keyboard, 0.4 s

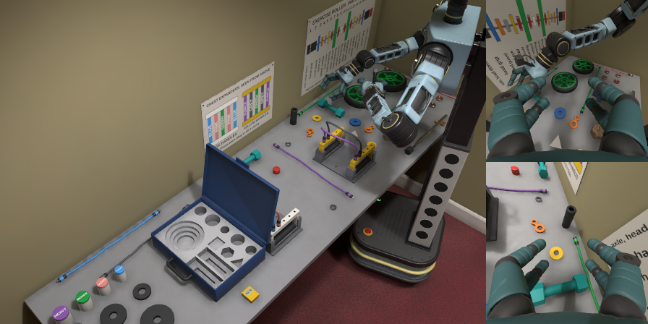R 393 1305 1877, -74 63 -26, -50 -25 83, 59, tips 18 -38 131, 19 37 131, -19 38 131, -19 -37 131. L 539 1158 1717, 21 34 92, 98 -1 -22, 60, tips 19 38 131, 19 -38 131, -19 -38 131, -19 38 131. Base. Camera 1447, 0 68 73, 100 0 0

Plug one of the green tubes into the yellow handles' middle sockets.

R> w1 L> w1 x1 B 15 -17 -12.2
